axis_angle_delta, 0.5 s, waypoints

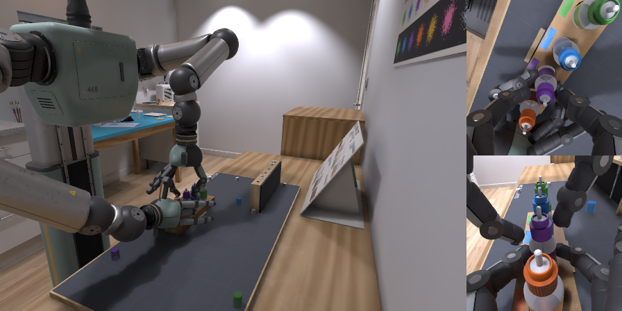R 419 -27 64, 1 96 -27, 100 -1 0, 21, tips 0 -21 144, 23 86 142, 0 18 146, -23 83 143. L 417 -21 106, -3 -2 -100, 90 42 -4, 30, tips 0 24 145, 23 -103 129, 0 -23 147, -23 -100 132. Base. Camera 815 -634 440, -36 89 -29, 92 38 2

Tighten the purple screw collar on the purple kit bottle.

right position: 0.0 0.0 0.0; gripper: 0.7; thumb: 0.0 2.6 -1.2; index: 0.0 0.3 -0.2; middle: 0.0 -3.9 -2.3; ring: 0.0 -0.5 0.2
left position: 0.1 0.1 -0.2; gripper: 1.5; thumb: 0.0 -0.8 0.0; index: 0.0 0.1 0.1; middle: 0.0 0.7 0.0; ring: 0.0 -0.3 -0.3
base: 0.0 0.0 0.0
